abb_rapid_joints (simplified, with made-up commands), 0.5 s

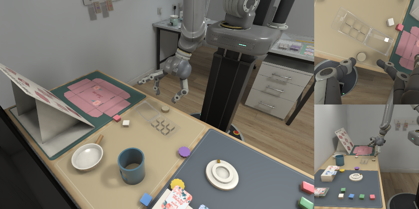R joints 32 33 27 142 -131 27 173, 466 -79 93, 32 -16 -94, 32 -91 26, 57, tips 0 -42 176, 30 125 157, 0 39 178, -30 125 157. Torso joints 834. Base. Camera 954 297 535, -58 -51 -63, -66 75 0
MoveAbsJ [32.2,33.1,26.6,142.2,-130.7,27.0,172.6], v10, fine, tool0;
g_MoveTo 57.4;
Set_thumb [0.0,-41.9,175.9];
Set_index [30.3,124.5,156.8];
Set_middle [0.0,38.9,177.7];
Set_ring [-30.3,124.5,156.8];
Set_torso [833.7];
Set_base [0.0,0.0,0.0];

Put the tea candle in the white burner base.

MoveAbsJ [59.2,50.5,51.7,141.3,-130.9,46.4,172.7], v300, fine, tool0;
g_MoveTo 57.6;
Set_thumb [0.0,-41.8,176.0];
Set_index [30.3,124.3,156.3];
Set_middle [0.0,39.2,177.7];
Set_ring [-30.3,124.3,156.3];
Set_torso [832.6];
